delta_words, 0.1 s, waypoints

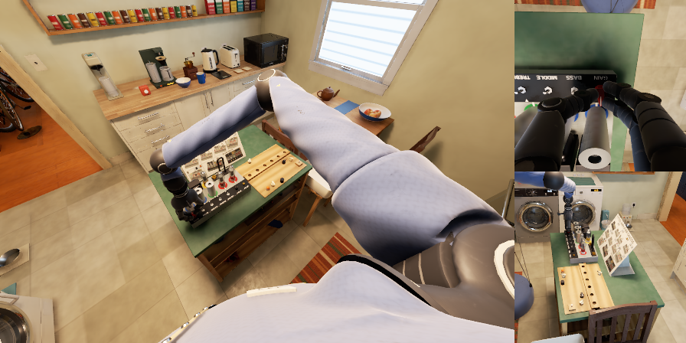R -311 781 398, -1 100 -1, -80 -1 -60, 5, tips 0 -14 176, 15 14 178, -15 13 178. Base. Head -17 49. Camera 1715, 1 76 65, 100 -1 0

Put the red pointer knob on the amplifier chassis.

R down 1 tipaway 0 open 18t500489501i500508500m500508500 B500500500 E501500
